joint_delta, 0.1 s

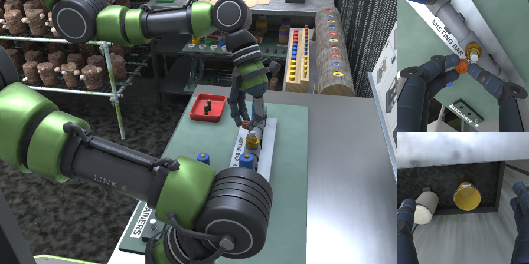R joints 5 45 32 -3 -116 -5, 625 -271 88, 0 0 -100, 100 0 0, 126, tips 0 -75 146, 12 74 147, -12 74 147. L joints -1 25 73 27 -72 132, 665 168 134, -4 3 -100, 69 -72 -5, 10, tips 0 15 145, 12 -13 146, -12 -11 147. Torso joints 829. Base. Camera 728 -549 617, -20 79 -58, 98 21 -4

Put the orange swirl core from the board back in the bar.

R500497506500497500500 L494530452501522496490t500497499i500503499m500503499 B500500500
